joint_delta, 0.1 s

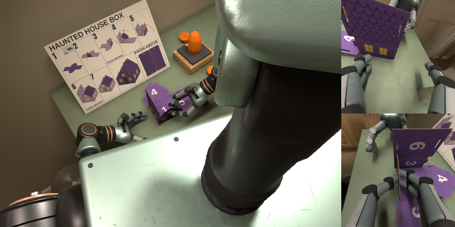R joints 17 1 64 55 -87 -19, 495 -53 58, -3 81 -58, 98 14 14, 0, tips 0 -6 144, 12 6 146, -12 6 146. L joints 7 2 69 66 -78 0, 465 53 42, 11 -87 -47, -97 -20 14, 117, tips 0 68 145, 12 -65 147, -12 -67 147. Torso joints 883. Base. Camera -7 77 931, 49 -11 -86, -30 -95 -4

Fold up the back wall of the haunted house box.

R451505548522540437500t500530480i500475486m500475486 L605509360498480446501t500499500i500498499m500500500 B500500500
